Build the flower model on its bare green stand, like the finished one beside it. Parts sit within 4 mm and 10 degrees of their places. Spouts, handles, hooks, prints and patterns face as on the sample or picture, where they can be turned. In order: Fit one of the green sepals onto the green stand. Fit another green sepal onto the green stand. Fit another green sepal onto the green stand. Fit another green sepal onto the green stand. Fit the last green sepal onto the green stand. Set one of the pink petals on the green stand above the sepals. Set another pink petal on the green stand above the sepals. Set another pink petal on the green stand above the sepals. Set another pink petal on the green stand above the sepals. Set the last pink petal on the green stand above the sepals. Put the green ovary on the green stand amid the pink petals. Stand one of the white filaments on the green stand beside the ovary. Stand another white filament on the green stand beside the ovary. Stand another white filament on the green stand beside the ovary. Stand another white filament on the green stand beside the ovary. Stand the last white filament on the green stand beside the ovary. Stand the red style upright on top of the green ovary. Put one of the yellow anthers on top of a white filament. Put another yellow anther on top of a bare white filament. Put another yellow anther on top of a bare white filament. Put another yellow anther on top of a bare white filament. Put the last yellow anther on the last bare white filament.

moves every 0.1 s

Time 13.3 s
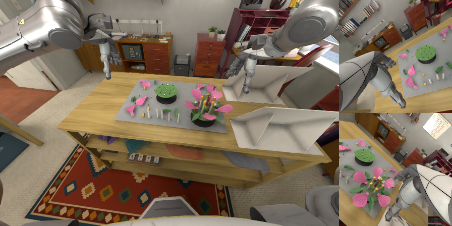C547 R568559350500600500495500600104t509490633i525612635m507613635r489613631e641543290 L446552361500600500504500400104t509510633i525388635m506387635r489387631e371535302 E497547

R500499499 L499499499
R500497499 L500497499
R499492499e499494502 L500492498e501494501
R499485498e499487502 L500485498e501487501
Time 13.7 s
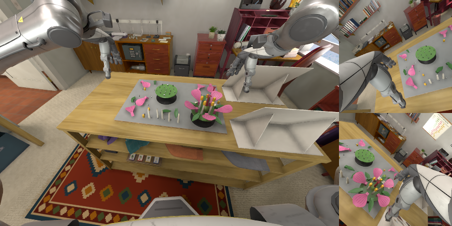C547 R568559350500600500495500600104t509490633i525612635m507613635r489613631e641543290 L446551361500600500504500400104t509510633i525388635m506387635r489387631e371535302 E497547

R500478498e499482502 L499478498e501481501
R500474498e498480503 L499475498e502479502
R499476499e498480503 L499476499e501480502
R499478499e499479502 L500478499e501480501
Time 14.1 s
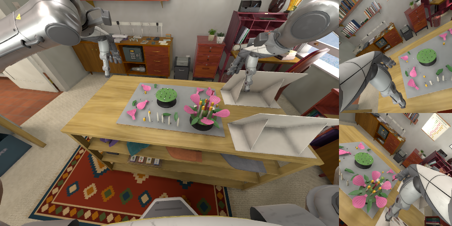C547 R568558350500600500495500600104t509490633i525612635m507613635r489613631e641544291 L446550362500600500504500400104t509510633i525388635m506387635r489387631e371535302 E497547

R500480499e499482502 L500481499e501482501
R500482499e499484502 L499482499e501484501
R499483498e499484502 L499482499e501484501
R499483498e499484502 L499483498e501485501
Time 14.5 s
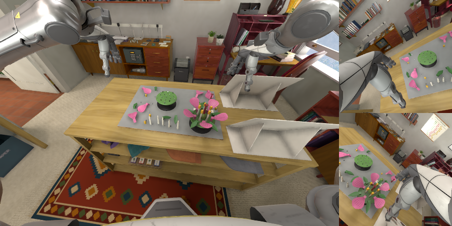C547 R568557350500600500495500600104t509490633i525612635m507613635r489613631e641542291 L446549362500600500504500400104t509510633i525388635m506387635r489387631e372534302 E497547

R500482498e499484502 L500482498e501484501
R500483499e499485502 L500483498e500485501
R500481499e499483502 L499481499e501483501
R499482499e499484502 L499483499e501484501
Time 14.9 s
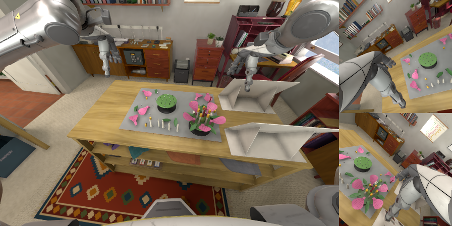C547 R568557350500600500495500600104t509490633i525612635m507613635r489613631e641542291 L446549361500600500504500400104t509510633i525388635m506387635r489387631e371534302 E497547

R499483498e499485502 L500483499e501486502
R499486498e500486501 L500486498e500486501
R500490499e500489500 L499490498e499489500
R500496499
